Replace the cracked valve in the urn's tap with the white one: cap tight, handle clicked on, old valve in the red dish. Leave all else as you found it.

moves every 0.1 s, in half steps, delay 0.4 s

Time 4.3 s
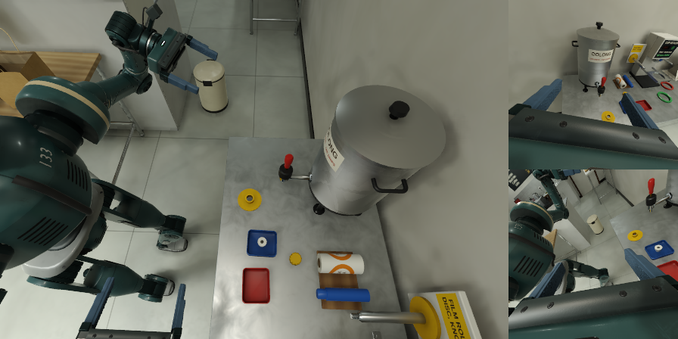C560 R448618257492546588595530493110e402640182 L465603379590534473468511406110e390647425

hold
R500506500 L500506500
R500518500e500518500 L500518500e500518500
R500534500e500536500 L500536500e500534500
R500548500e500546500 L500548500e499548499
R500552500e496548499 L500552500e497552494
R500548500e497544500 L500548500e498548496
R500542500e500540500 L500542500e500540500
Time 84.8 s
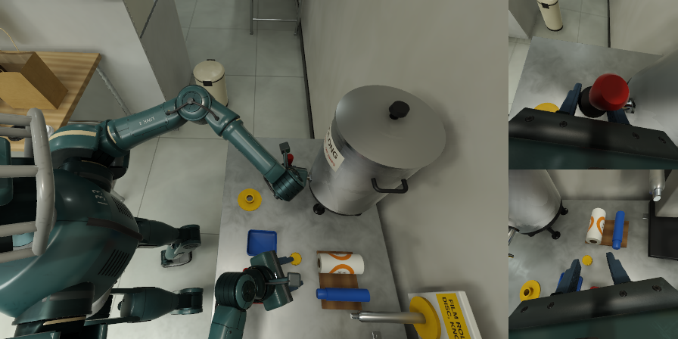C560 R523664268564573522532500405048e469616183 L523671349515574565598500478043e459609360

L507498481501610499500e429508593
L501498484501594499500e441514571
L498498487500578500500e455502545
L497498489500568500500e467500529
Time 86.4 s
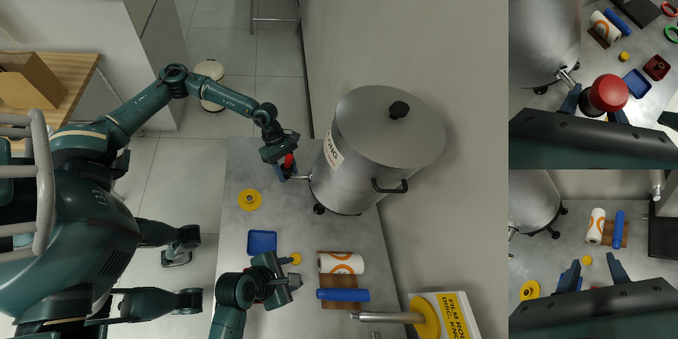C560 R523664268564573522532500405048e469615183 L524672339530574440411499454043e438631398

L497498506500526497500
hold
hold
L499500501500500500500
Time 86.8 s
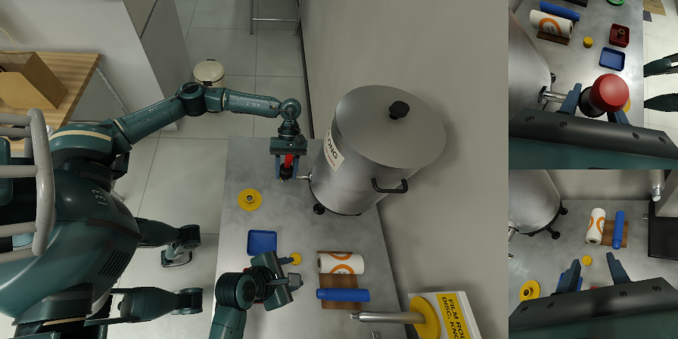C560 R523664267564573522532500405048e469615183 L521672339494574433400499508043e450633386

hold
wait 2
L500500500
hold
hold
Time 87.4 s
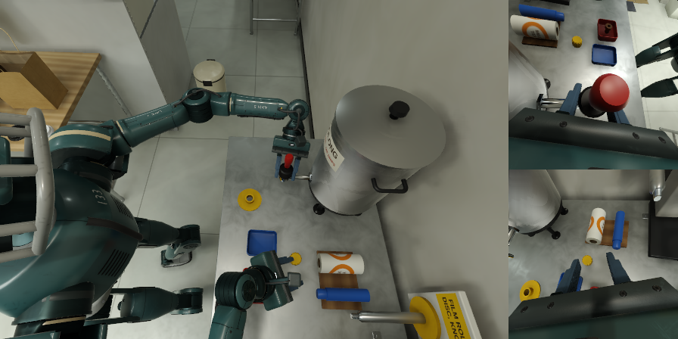C560 R523664268564573522532500405048e469615183 L520672339486574434402499520043e453633381

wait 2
L500500503500498500514
L502498504500496497500
L502498504500494497500
L503500500500490500500
L506500500500476500500
L508500500500454500500
L511500502500426500500
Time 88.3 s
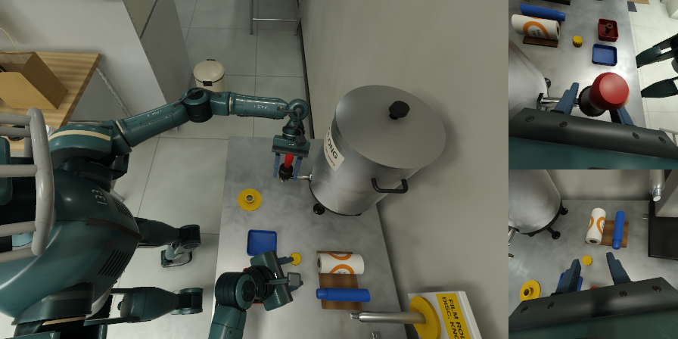C560 R523664268564573522532500405048e469615183 L521671339488574434402500518057e452633382

L516500504500406500500
Re500500500 L516498507499408499500e434462561
L513496504499420499500e457436534
L510498504497428500500e472426515
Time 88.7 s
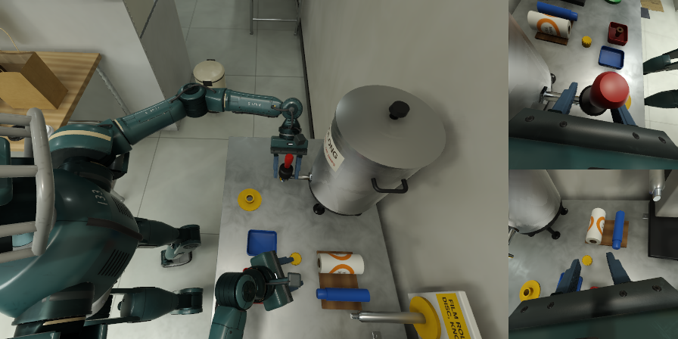C560 R523664268564573522532500405048e469615183 L522671339500574433400500500057e447633388

L507498507497432500500
L506498508499436501500
L504500507499442501500
L504502507499442501500e512450476
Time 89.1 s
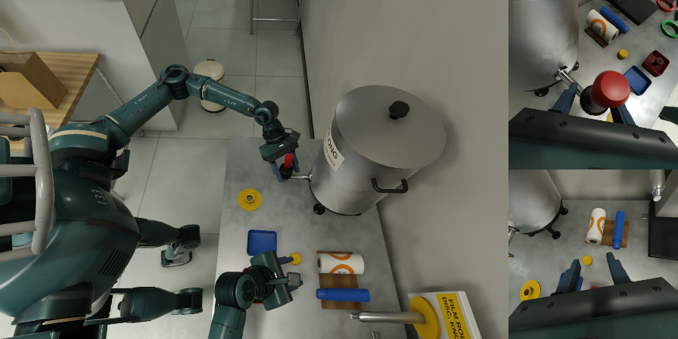C560 R523663268564573522532500405048e469615183 L525672340543575449423501436057e433622401

L505502510499436501500e519458471
L503498511500430500500e529472467
L503498514499428499500e534484464
L502500516499418499500e547486448
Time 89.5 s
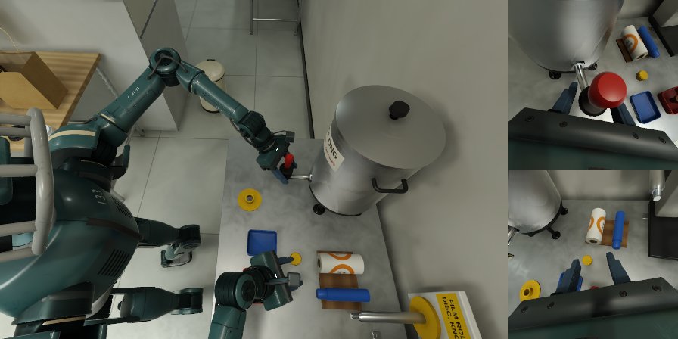C560 R523663268564573522532500405048e469615183 L526671342559574470454500411057e432614400

L498502517499400501500e564488423
L493500516499388501500e572492403
L489500514500386500500e571502396
L486502515500384500500e565516393
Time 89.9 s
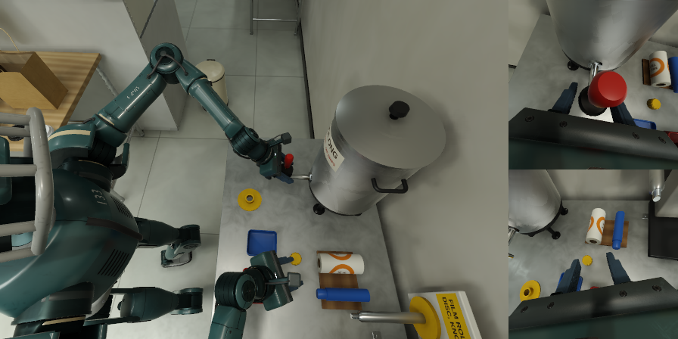C560 R523663268565573522532500405048e469615183 L526671344567574500500500400057e438607393

L483502512499386501500e556530396
L482502505499402501500
L484500502500426500500
L490498502500456500500
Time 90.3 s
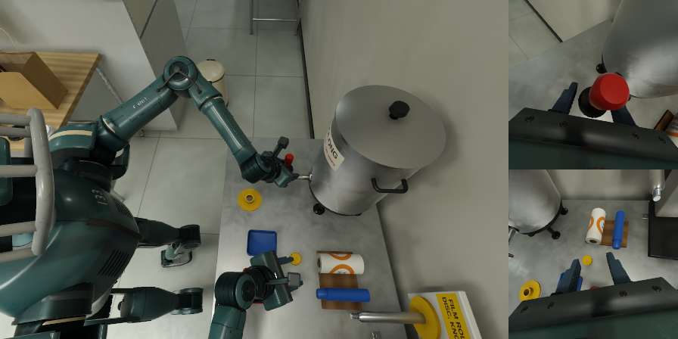C560 R523663268565573522532500405048e469615183 L525671348544574552576500436057e455607370

L496500502500482500500
L499500501500496500500
hold
L501500501500500500460
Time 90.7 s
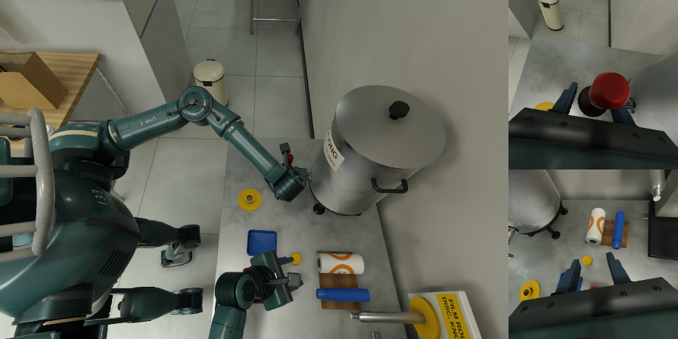C560 R523664268564573522532500405048e469615183 L522671349504574567600500494057e461613356

L501500501500502500460
L501500501500502500460
L501500501500504500460
L500500500500506500490
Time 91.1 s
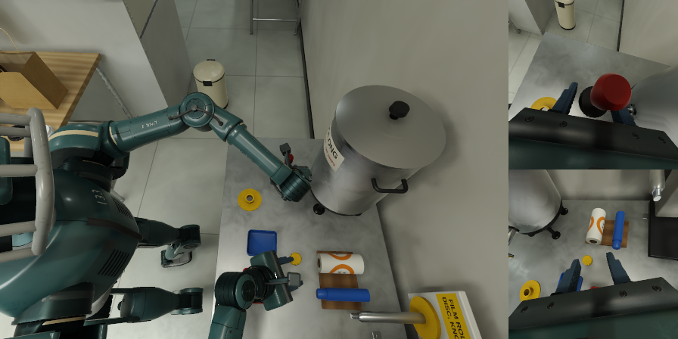C560 R523663268564573522532500405048e469615183 L521671349501574567600500499057e462613356

L503500500500518500490
L507500498500536500490
L511500497501564499500
L515500495501592499500
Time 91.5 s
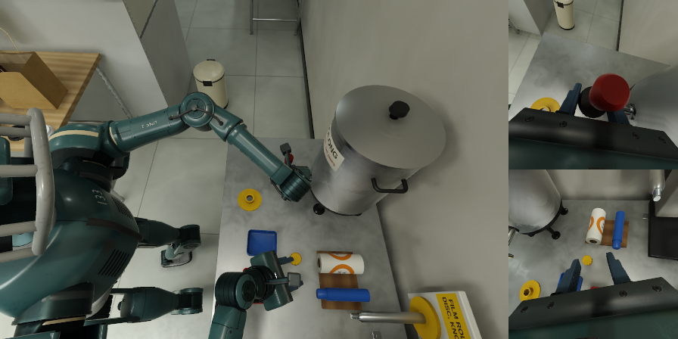C560 R523664268564573522532500405048e469615183 L522671349502574567600500496043e461613356

L517500491501608499500
L515500487500614500500e438478604
L512500484500614500500e431490602
L507498481500614500500e426506598
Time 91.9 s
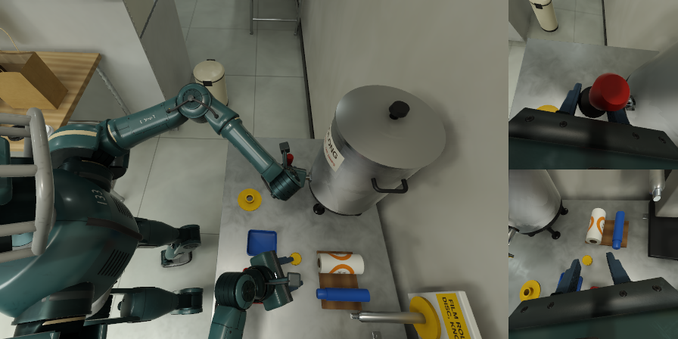C560 R523663268564573522532500405048e469615183 L523671349520574564596500471043e459610363

L502498483501604499500e433514583
L500498486500584500500e449504554
L497498489500570500500e463498534
L495498490500564500500e471502525
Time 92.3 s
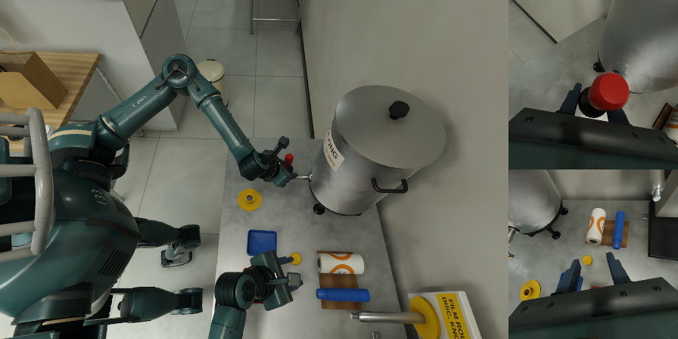C560 R523664268564573522532500405048e469616183 L527672346562574524536500407043e443606388

L494498492500562500500e482520522
L496498493501558499500e487544526
L494498495501554499500e492564526
L494498495501556499500e499574518
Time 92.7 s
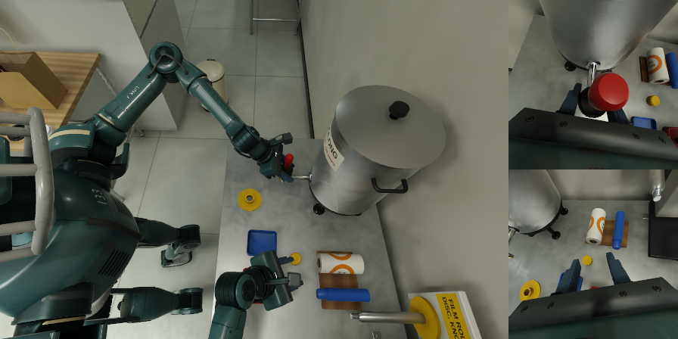C560 R523664268564573522532500405048e469615183 L527672343566574488482500402043e435607395

L493498496501564499500e511580505
L490498496501574499500e525584491
L489498498500582497500e537570472
L487498499500590497500e557548449
